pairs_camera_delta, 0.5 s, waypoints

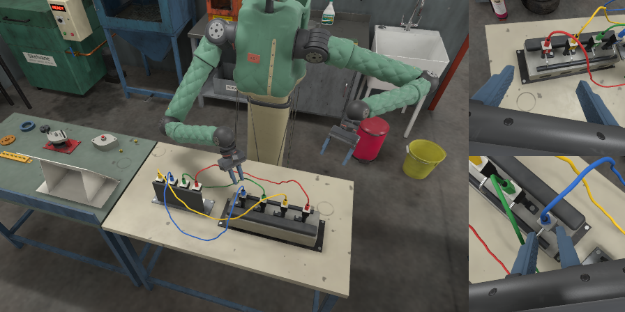R 17 103 1342, 30 88 37, -81 44 -39, 26. L 409 5 1270, -41 90 18, -78 -44 45, 88. Base. Camera 2147, -2 -69 -72

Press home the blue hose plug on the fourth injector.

R: position x=+2 y=+7 z=+3 rotation rx=-0.4 ry=-0.3 rz=-0.4 | L: position x=-1 y=-1 z=+0 | base forward=+0 left=+0 turn_left=+0.0
